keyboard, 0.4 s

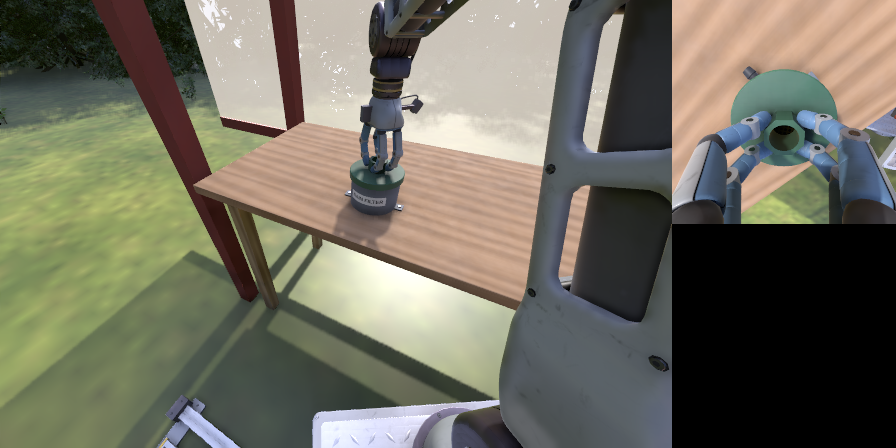R 102 278 533, 0 100 0, 36 0 -93, 27, tips 19 -21 146, 18 22 146, -18 19 146, -18 -18 146. Base. Head -3 42. Camera 394, 0 67 74, 100 0 0

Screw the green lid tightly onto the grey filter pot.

> f1 s1 z7 thumb 1 -16 4 index -2 21 7 middle -1 19 6 ring -1 -18 6
